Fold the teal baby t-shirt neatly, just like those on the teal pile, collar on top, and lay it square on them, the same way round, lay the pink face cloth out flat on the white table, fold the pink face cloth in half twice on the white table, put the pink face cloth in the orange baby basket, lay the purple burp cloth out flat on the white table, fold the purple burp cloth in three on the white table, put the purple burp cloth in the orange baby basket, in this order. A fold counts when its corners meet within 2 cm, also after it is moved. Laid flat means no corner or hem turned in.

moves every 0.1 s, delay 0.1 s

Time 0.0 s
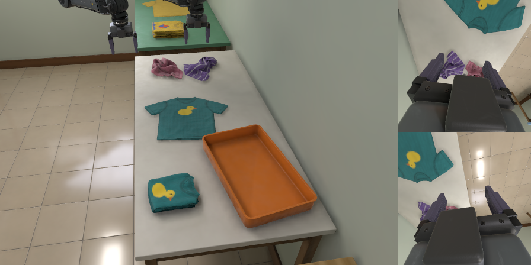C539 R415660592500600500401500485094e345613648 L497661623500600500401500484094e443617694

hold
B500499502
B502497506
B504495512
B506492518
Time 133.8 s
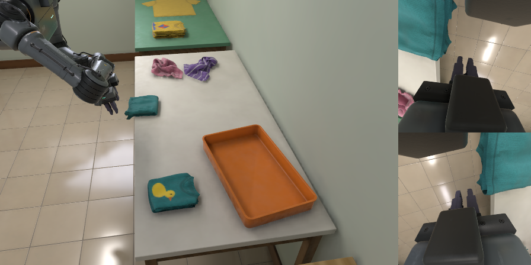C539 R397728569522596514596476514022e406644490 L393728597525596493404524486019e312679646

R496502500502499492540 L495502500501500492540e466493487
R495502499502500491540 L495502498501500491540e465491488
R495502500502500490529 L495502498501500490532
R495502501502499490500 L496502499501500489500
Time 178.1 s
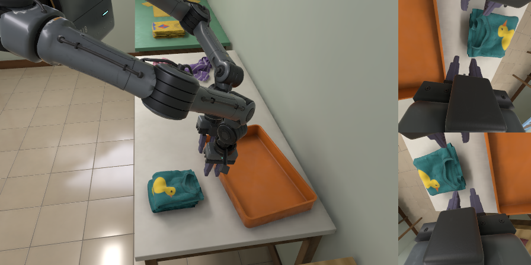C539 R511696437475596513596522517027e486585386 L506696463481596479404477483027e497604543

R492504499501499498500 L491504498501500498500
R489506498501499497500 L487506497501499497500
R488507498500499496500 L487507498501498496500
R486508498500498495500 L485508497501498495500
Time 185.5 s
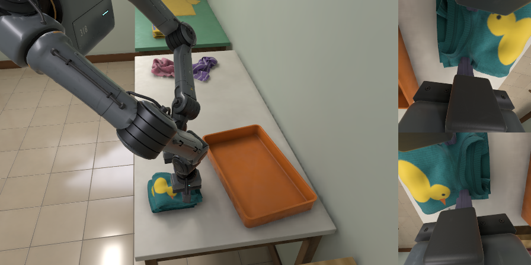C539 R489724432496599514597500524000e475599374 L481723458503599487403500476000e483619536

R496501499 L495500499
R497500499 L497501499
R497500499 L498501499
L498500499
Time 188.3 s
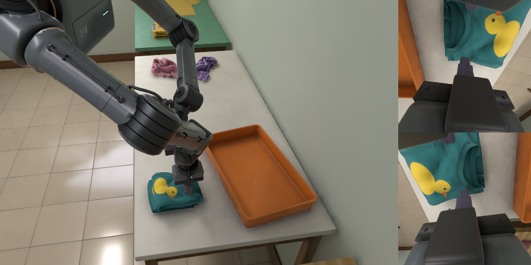C539 R492713432496599514597500524000e477593370 L483712459503599487403500476000e486616539

R508487502 L510487503
R512487502 L512487503
R515487502 L514487503
R517486503 L516487505
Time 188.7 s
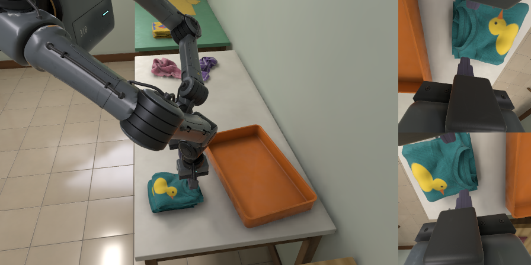C539 R496707433496599514597500524000e479589370 L488706460503599487403500476000e489613541

R518486504 L519486505
R520486503 L521485506
R522485503 L521485506e510487505
R524485503 L523485506
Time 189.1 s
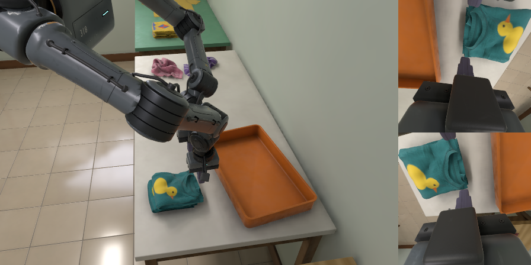C539 R504701434496599514597500524000e481586372 L496700462503599487403500476000e491610543

R523486504 L523486506
R514491502 L514492504
hold
L499500499
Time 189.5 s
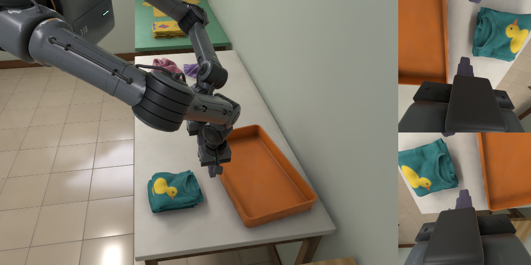C539 R512696435496599514597500524000e484583375 L503696464503599487403500476000e494606545

hold
hold
B500503501
B499508502
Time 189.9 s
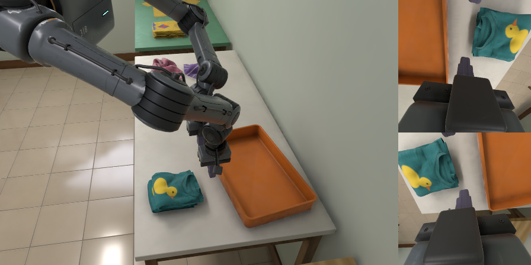C539 R512696435496599514597500524000e484583375 L503696464503599487403500476000e495606544

B497514503
B496519504
B496524506
B495530507
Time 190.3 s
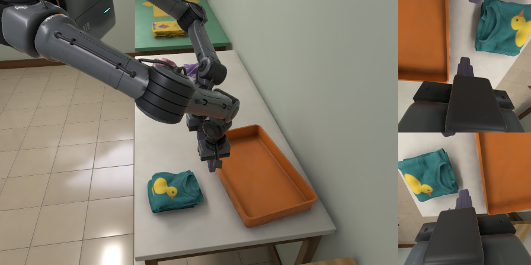C539 R512696443496599514597500525000e484583381 L503696472503599487403500475000e494606551

B494535508
B493540509
B492544511
B491548511
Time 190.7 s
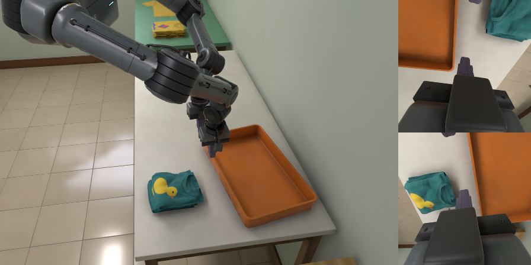C539 R512696462496599514596500528000e487583398 L503696491504599487404500472000e492606568

B490552512
B490556513
B489559514
B488562515
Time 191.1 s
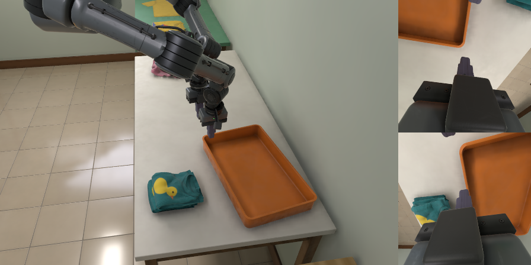C539 R512696491495599514595500531000e489583424 L501696519504599487405500469000e487606594

B488564515
B488566515
B487568516
B487570517
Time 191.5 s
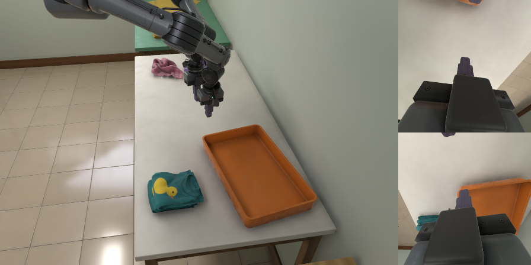C539 R510696525495599513593500536000e490583457 L498696553505599487407500464000e481606627

B487571517
L500500501 B487571516
B486571516
B486571517
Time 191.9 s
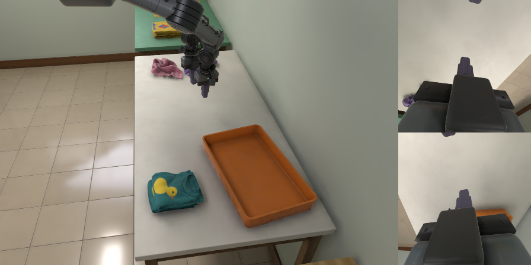C539 R506696562494599513591500540000e490583493 L493696589506599488409500459000e472606662

B487570517
B488568516
B488567516
B488565515
